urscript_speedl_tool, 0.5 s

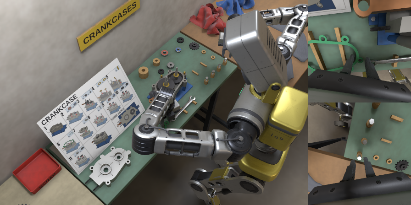R 361 1206 1105, 0 100 0, -98 0 19, 25. L 48 1258 745, 0 100 0, 86 0 51, 33. Base. Camera 1282, 0 83 56, 100 0 0

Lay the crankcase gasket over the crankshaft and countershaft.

speedl(in_tool([0.000, 0.000, 0.000, 0.00, 0.00, 0.00]), a=5) # right
rq_move(197) # right
speedl(in_tool([0.000, -0.001, 0.004, 0.00, 0.00, 0.00]), a=5) # left
rq_move(192) # left
set_base([0.000, 0.000, 0.000])
